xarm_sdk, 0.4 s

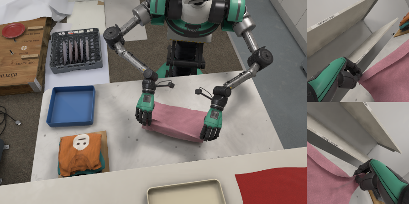R 723 -185 110, 47 -2 -88, 88 -4 47, 0, tips 15 51 120, 25 54 125, 4 56 125, -12 51 122, -28 53 109. L 763 80 108, 46 -11 -88, -85 23 -47, 0, tips 15 -53 119, 23 -55 125, 4 -55 124, -12 -52 122, -28 -54 109. Base. Camera 1223 -118 1093, -53 -4 -85, -11 99 2
right.set_servo_cartesian([722.8, -185.0, 109.9, 151.9, -0.1, 87.3])
right.set_gripper_position(0)
right.move_thumb(14.6, 51.5, 120.0)
right.move_index(24.7, 54.0, 124.9)
right.move_middle(3.7, 55.9, 124.6)
right.move_ring(-12.2, 50.6, 121.7)
right.move_little(-28.0, 52.6, 109.5)
left.set_servo_cartesian([763.1, 79.6, 107.6, -152.1, 0.6, -104.5])
left.set_gripper_position(0)
left.move_thumb(15.3, -52.9, 118.9)
left.move_index(23.2, -55.1, 124.9)
left.move_middle(3.8, -55.4, 123.9)
left.move_ring(-12.4, -52.1, 121.8)
left.move_little(-28.0, -54.0, 109.2)
base.move(0.0, 0.0, 0.0)

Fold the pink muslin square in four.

right.set_servo_cartesian([715.1, -181.2, 112.9, 152.1, -0.2, 87.8])
right.move_thumb(18.6, 68.9, 109.3)
right.move_index(20.1, 38.5, 117.4)
right.move_middle(4.4, 48.7, 121.4)
right.move_ring(-12.2, 50.5, 121.7)
left.set_servo_cartesian([754.6, 84.6, 110.6, -152.4, 0.6, -104.0])
left.move_thumb(18.4, -68.1, 110.2)
left.move_index(20.1, -41.2, 118.4)
left.move_middle(4.8, -49.7, 121.5)
left.move_ring(-12.4, -52.0, 121.8)
left.move_little(-27.9, -54.5, 109.2)
